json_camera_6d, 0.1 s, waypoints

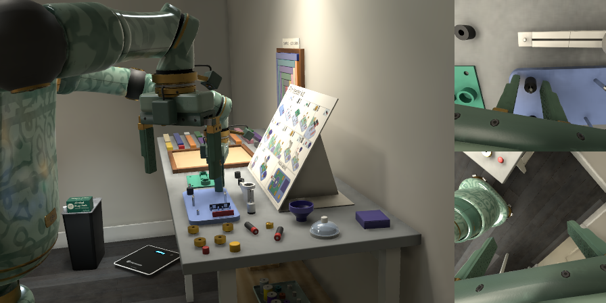R -74 26 789, 5 97 22, 89 6 -46, 110. L -21 90 1326, 5 97 23, -10 23 -97, 33. Base. Camera 414, -5 -97 -22
{"right": {"position": [-0.074, 0.026, 0.789], "rotation": [0.459, -0.217, 0.861, 0.887, 0.057, -0.458], "gripper": 0.110}, "left": {"position": [-0.021, 0.090, 1.326], "rotation": [0.993, -0.027, -0.114, -0.104, 0.234, -0.967], "gripper": 0.033}, "base": [0.000, 0.000, 0.000]}

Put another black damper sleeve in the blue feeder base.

{"right": {"position": [-0.074, 0.026, 0.789], "rotation": [0.452, -0.228, 0.862, 0.890, 0.053, -0.453], "gripper": 0.110}, "left": {"position": [-0.021, 0.072, 1.322], "rotation": [0.993, -0.028, -0.116, -0.106, 0.234, -0.966], "gripper": 0.033}, "base": [0.000, 0.000, 0.000]}
